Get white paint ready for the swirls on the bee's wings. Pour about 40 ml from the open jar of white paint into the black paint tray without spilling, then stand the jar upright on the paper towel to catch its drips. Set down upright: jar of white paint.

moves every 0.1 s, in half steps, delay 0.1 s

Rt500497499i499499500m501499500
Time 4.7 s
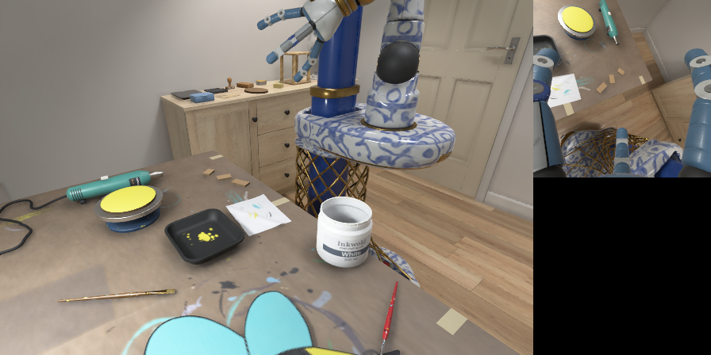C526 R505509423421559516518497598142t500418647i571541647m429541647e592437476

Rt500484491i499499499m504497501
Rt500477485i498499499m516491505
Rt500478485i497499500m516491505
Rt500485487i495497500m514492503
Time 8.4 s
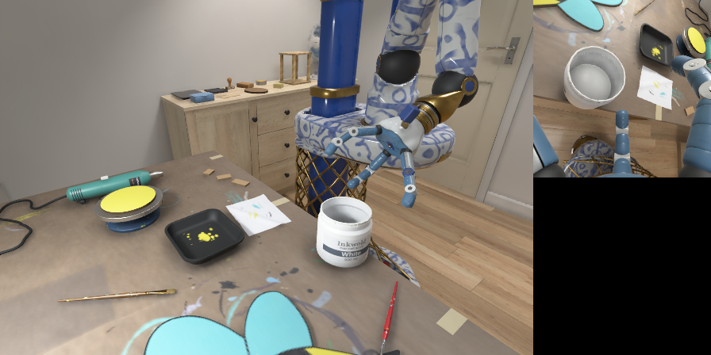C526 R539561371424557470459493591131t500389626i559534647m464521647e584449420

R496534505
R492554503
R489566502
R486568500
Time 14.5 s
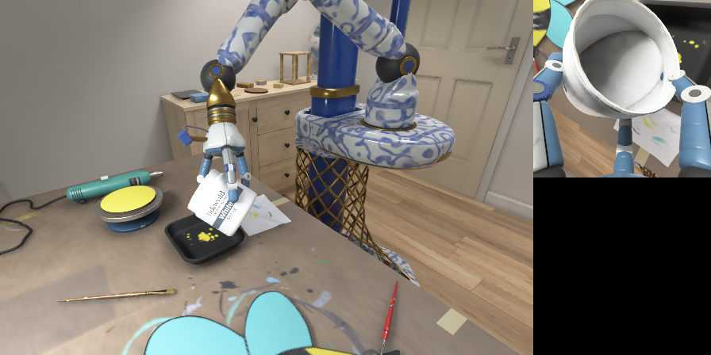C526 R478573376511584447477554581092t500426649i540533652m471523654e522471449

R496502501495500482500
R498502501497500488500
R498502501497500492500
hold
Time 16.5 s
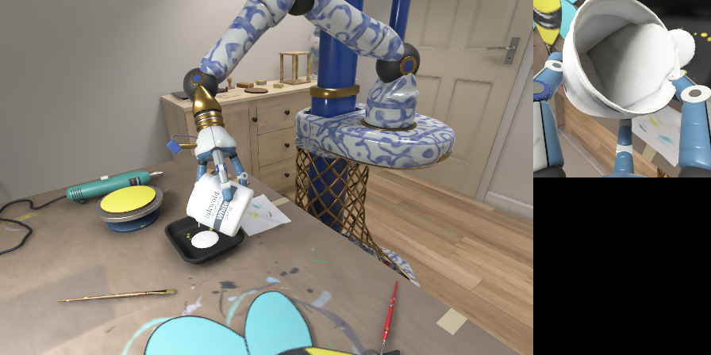C526 R477574376524580445486559579092t500427649i540533652m471523654e518478449

hold
hold
hold
hold
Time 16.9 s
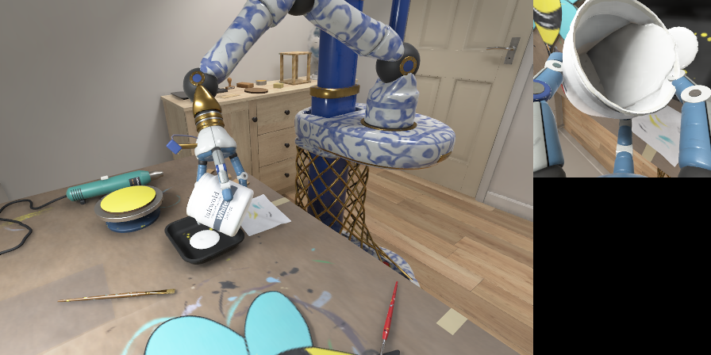C526 R477574376524580445486559579092t500427649i540533652m471523654e518478449

R498500501499500496500
R498500501499500491500
R498500501
hold
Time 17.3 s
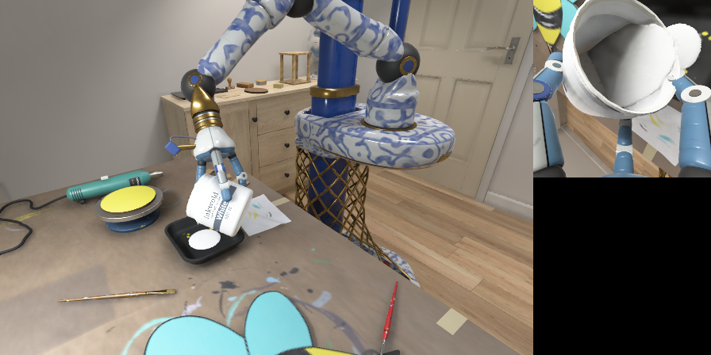C526 R477574376526579444488560579092t500427649i540533652m471523654e517479449

hold
hold
hold
hold
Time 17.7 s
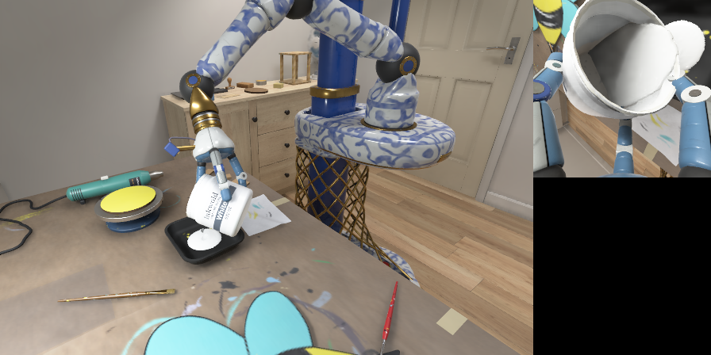C526 R477574376527579444488560579092t500427649i540533652m471523654e517480449

hold
hold
hold
hold
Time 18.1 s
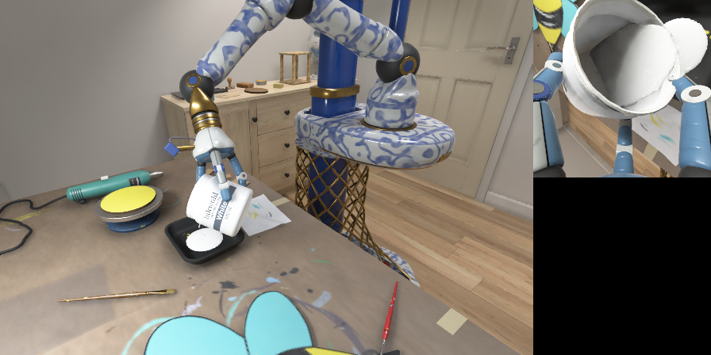C526 R477574376527579444488560579092t500427649i540533652m471523654e517480449

hold
hold
hold
hold
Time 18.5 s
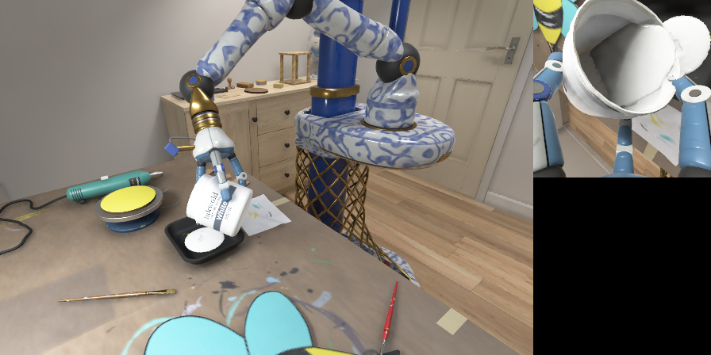C526 R477574376527579444488560579092t500427649i540533652m471523654e517480449

hold
hold
hold
R500498500499500503500
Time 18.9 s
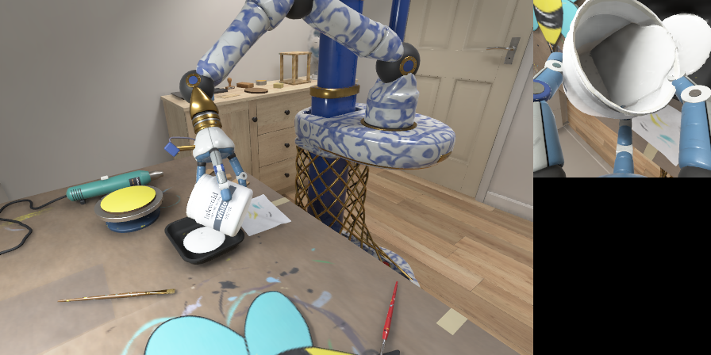C526 R477574376527579444488560579092t500427649i540533652m471523654e517480449

R502494499503500515500
R502490499504500528500
R498490501506500534500
R495490503507500536500
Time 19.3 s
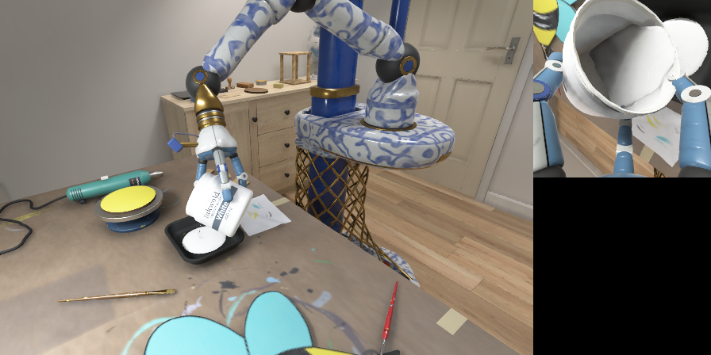C526 R477573376518582446481557580092t500427649i540533652m471523654e520475449

R492492503507500536500
R492494503507500536500
R494496502506500534500
R494498502506500534500
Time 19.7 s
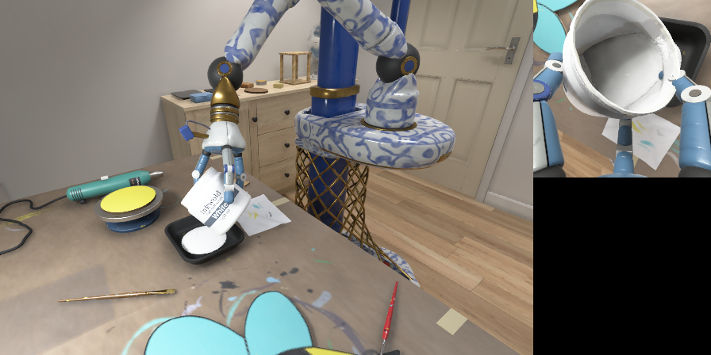C526 R475573376494587450467545583092t500427649i540533652m471523654e527466447

R496500501507500536500
R500502500507500536500
R502504499507502536500
R502504503508500533500
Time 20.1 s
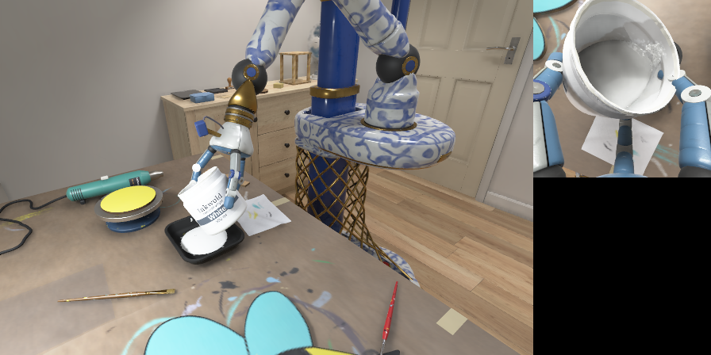C526 R473573377471584455456531585092t500426649i540533652m471523654e532462445

R510498515505492530500
R518492531502486528500
R526490543500482526500
R531492551500480526500e498490552
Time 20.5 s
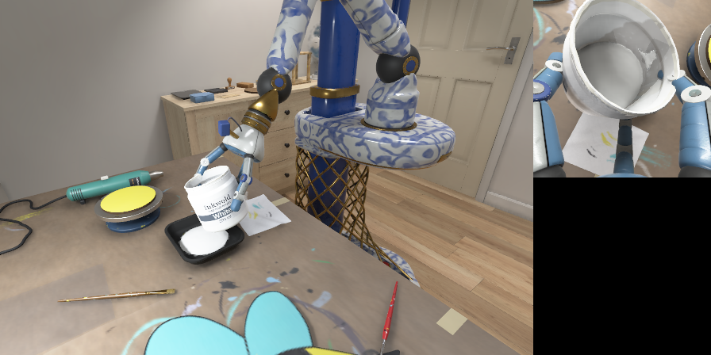C526 R475573380453576455446516583092t500426649i540533652m471523654e534459446

R537498560500480526500e498492552
R542506563500480526500e493500550
R541516566500480526500e483510547
R539524563501482523500e474522541
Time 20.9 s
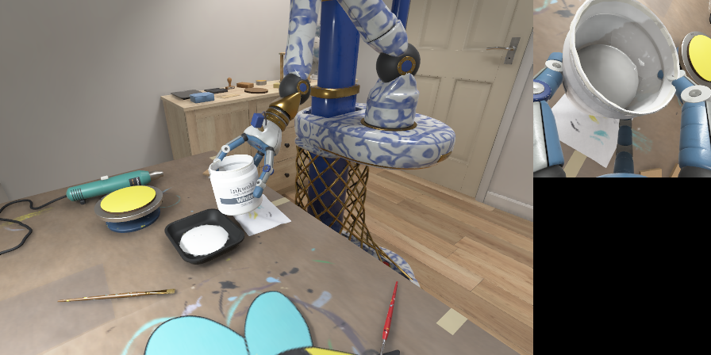C526 R482572393446566448432503574092t500426649i540533652m471523654e533457458

R530534545500488514500e465532528
R518542527500494507500e461540514
R506540513e466538503
R503530505e476528499
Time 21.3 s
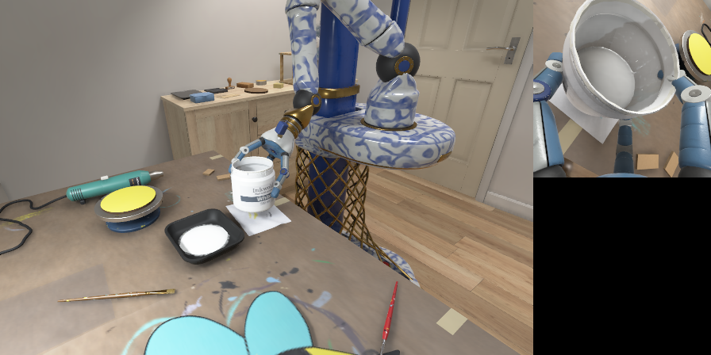C526 R489579403444559443426494567092t500426649i540533652m471523654e526464464

R501516502e487514499
Re497504499
hold
hold
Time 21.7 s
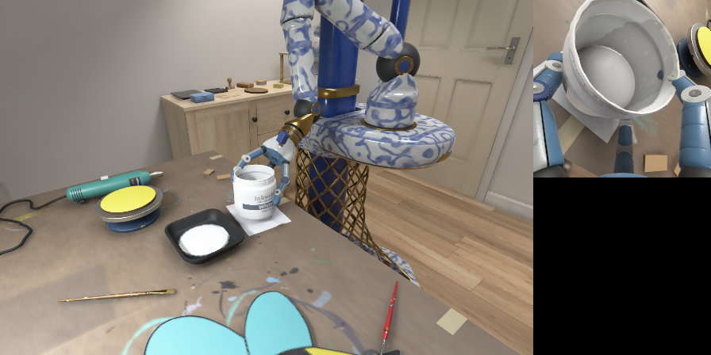C526 R489583403444560443425493566092t500426649i540533652m471523654e523468464

hold
hold
hold
hold
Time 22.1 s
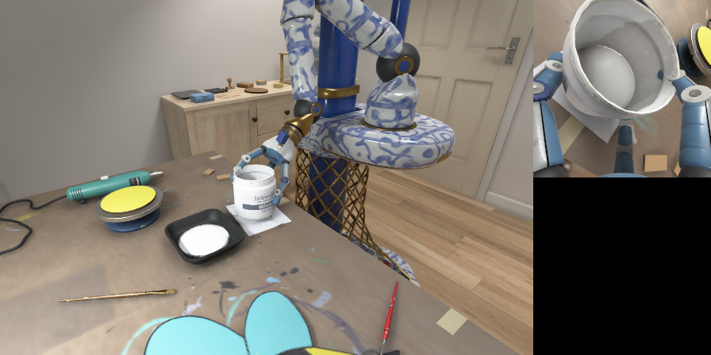C526 R489583403444560443426493566092t500426649i540533652m471523654e523468463

hold
hold
hold
hold
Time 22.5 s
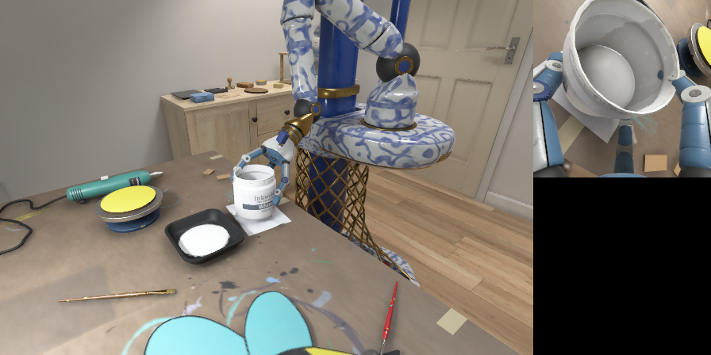C526 R489583403444560443426493566092t500426649i540533652m471523654e523468463

hold
hold
hold
hold
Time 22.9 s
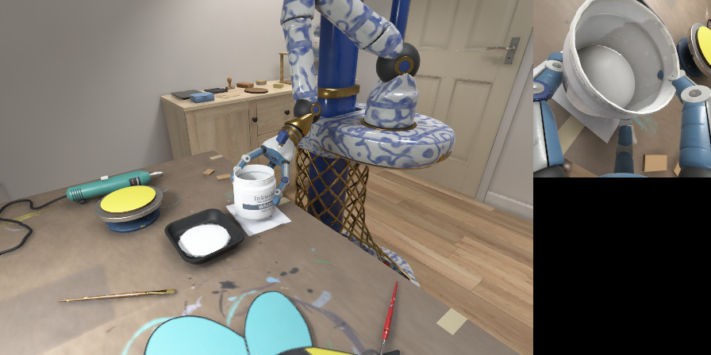C526 R489583403444560443426493566092t500426649i540533652m471523654e523468463

R502502499
R503506498
R502508499
R500508500
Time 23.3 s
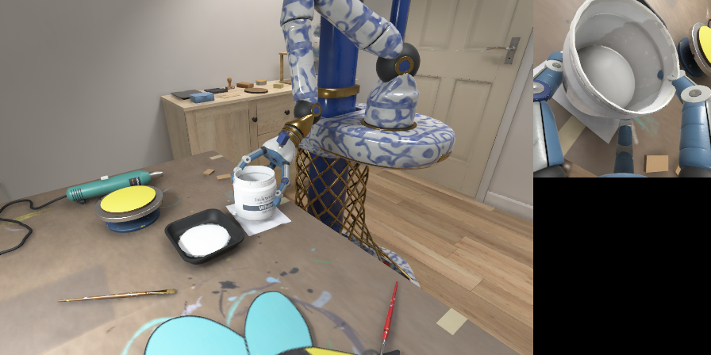C526 R490584403444560443426493566092t500426649i540533652m471523654e522469463

R500508500
R502508499
R502510499
R500498500
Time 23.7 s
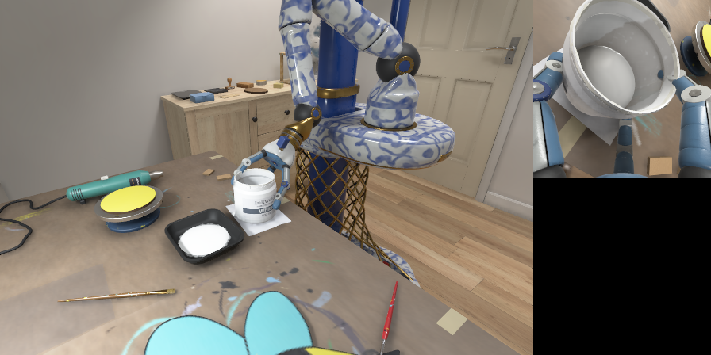C526 R490586403444559443426493566092t500427649i541533652m472523654e521471463

hold
hold
hold
hold
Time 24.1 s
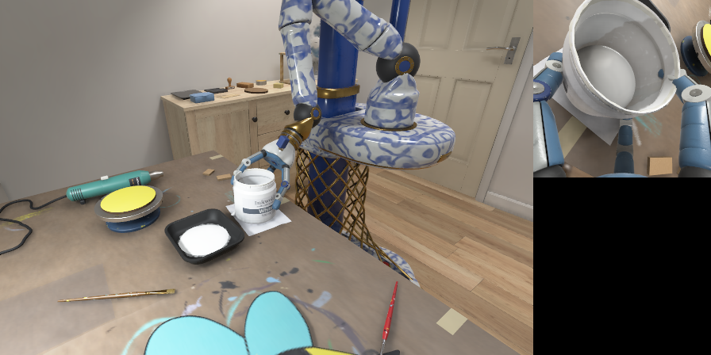C526 R489586403444560443426493566092t500427649i541532652m472523654e521471463

hold
hold
R503500501
R503504501
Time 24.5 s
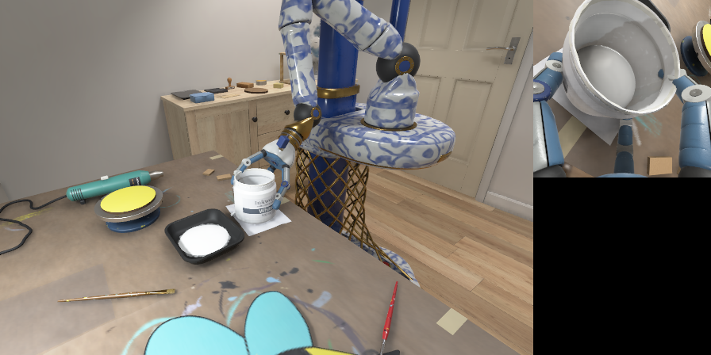C526 R489586403444560443426493566092t500427649i541533652m472523654e521470463

R501510502
R500498500
hold
hold
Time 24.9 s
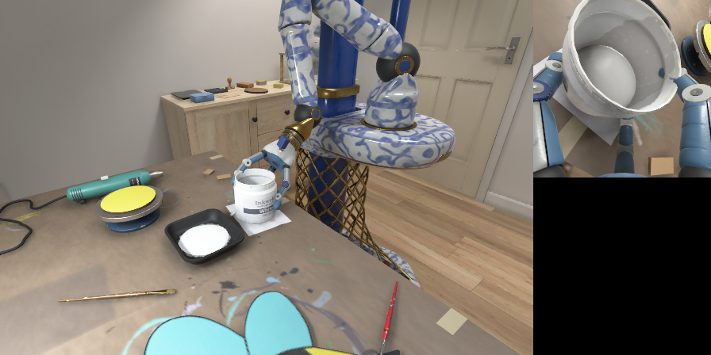C526 R490586403444560443426494566092t500427649i542532652m473524654e521471463

hold
hold
hold
hold
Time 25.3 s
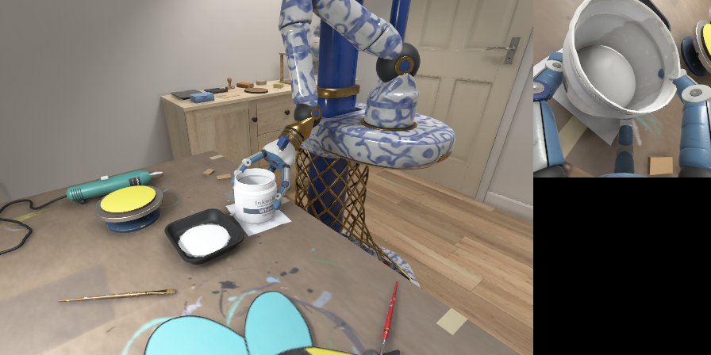C526 R490586403444560443426493566092t500427649i542532652m473523654e521471463

R501498502t500497500i511506499m492505500
Rt500486495i516509497m487507499
Rt500477489i518510496m486508499
R500500500t500476487i519507495m492502497
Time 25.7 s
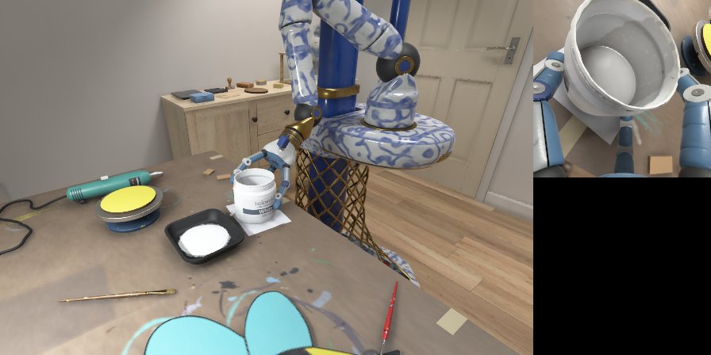C526 R490586403444560443426493566104t500423648i549536651m467526654e521470463

Rt500478486i509499497m493499497
Ri502495499m495497498
Rt500491493m498497498
Rt500493495i498497500m499497498
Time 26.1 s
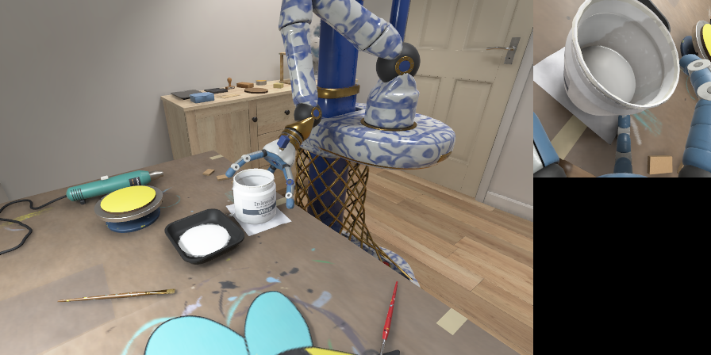C526 R490586403444560443426493566138t500394632i563539647m457528651e521470463

Rt500495495m499497497
Rm502498498
Rt500499498i500499499m504498497
Rt500501500m504498499
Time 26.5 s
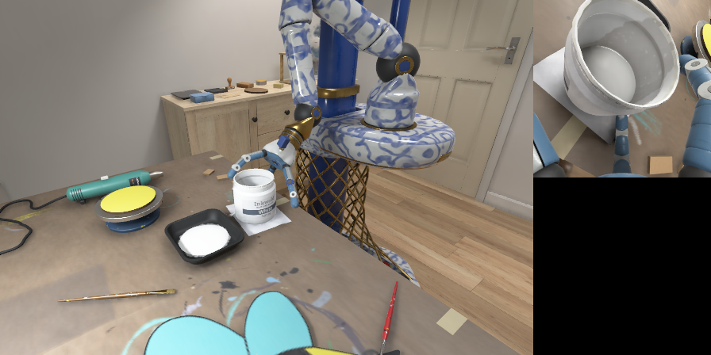C526 R490586403444560443426493566139t500387626i561536647m457524648e521471463

Rm502499499
R500498500
R500488507
R503474515
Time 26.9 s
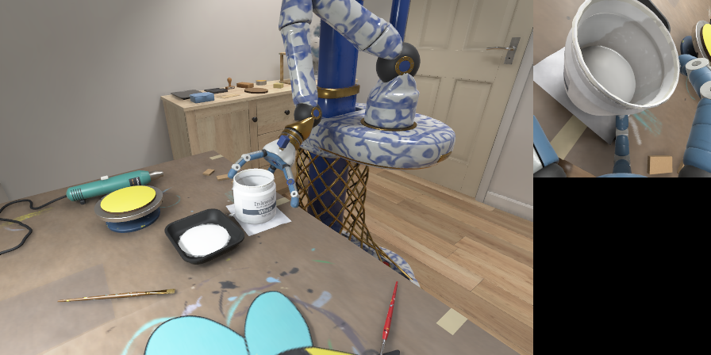C526 R490585403444560443426493566135t500388626i561535646m461522647e521470463

R504454521
R510438522
R513424523
R511436517
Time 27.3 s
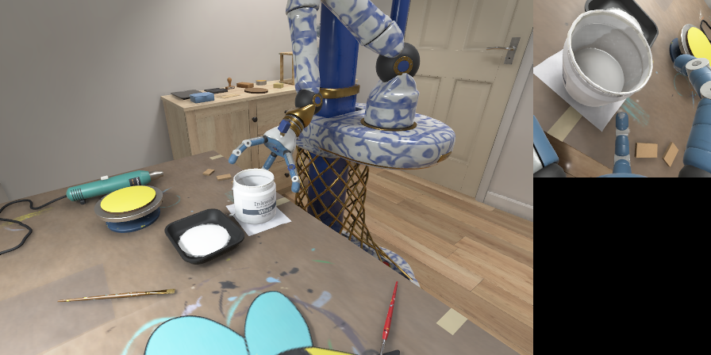C526 R491576407444560443426493567135t500388626i561535646m461522646e530461467

R504470507
R500494500
hold
hold
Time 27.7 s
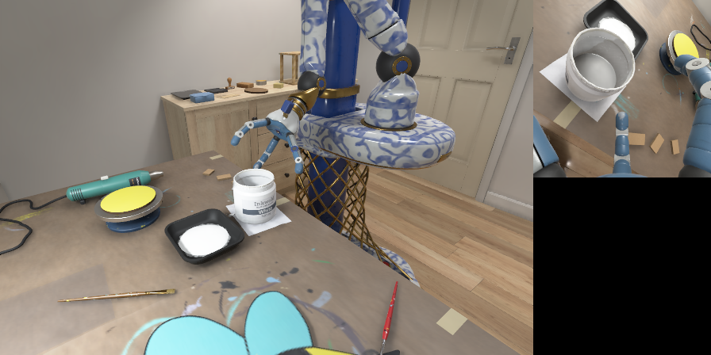C526 R492568410444560443426493566135t500388626i561535646m461522646e539453468

R497478499
R494456502
R498444504
R499442506
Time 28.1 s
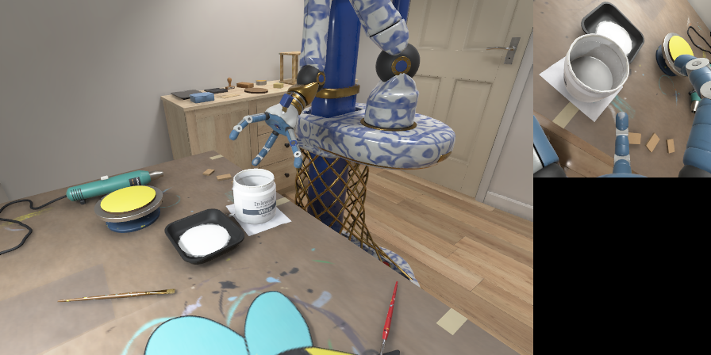C526 R492563410444560443426493567135t500388626i561535646m461522646e544449469

R499454503
R499472503
R498488501
hold
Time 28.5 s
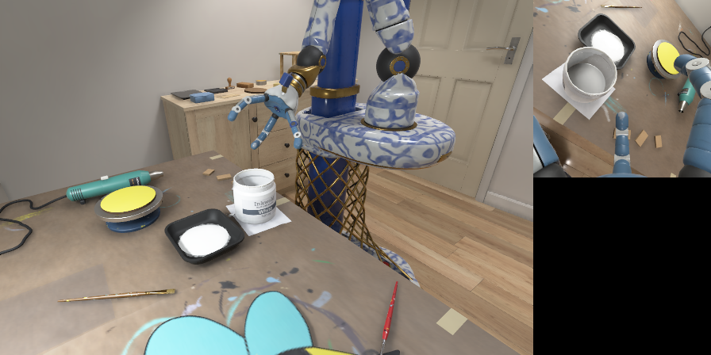C526 R492553411444560443426493567135t500388626i561535646m461522646e556443469

hold
hold
hold
hold
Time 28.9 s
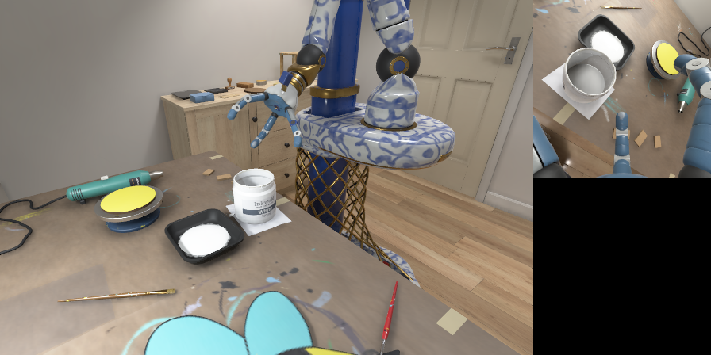C526 R491553411444560443426493567135t500388626i561535646m461522646e557443469

hold
hold
hold
hold
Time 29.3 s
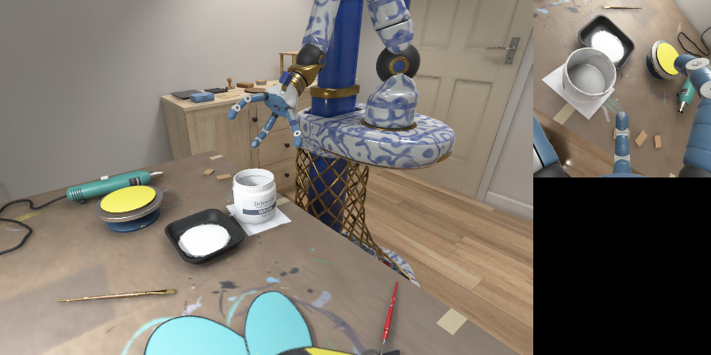C526 R491553411444560443426493567135t500388626i561535646m461522646e557443469

hold
hold
hold
hold
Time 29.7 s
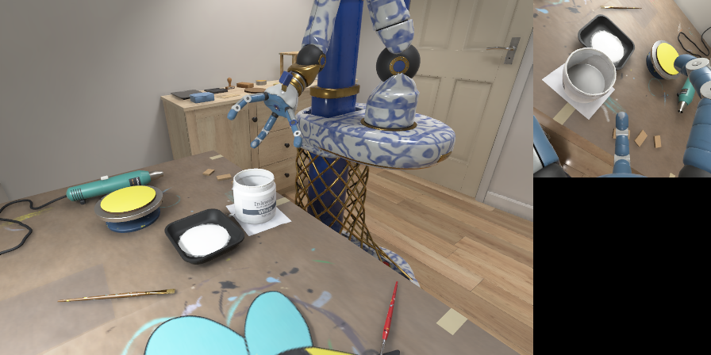C526 R491553411444560443426493567135t500388626i561535646m461522646e557443469

hold
hold
hold
hold
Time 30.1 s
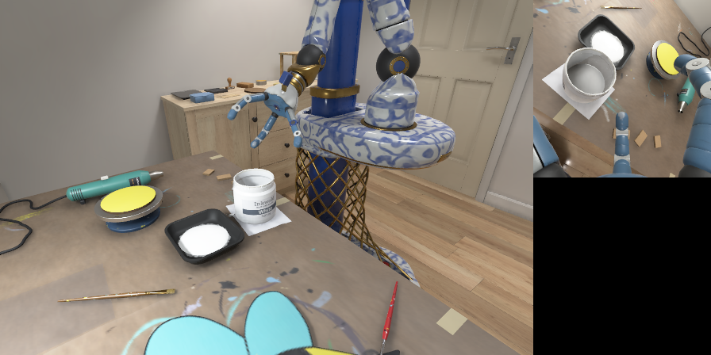C526 R491553411444560443426493567135t500388626i561535646m461522646e557443469

done
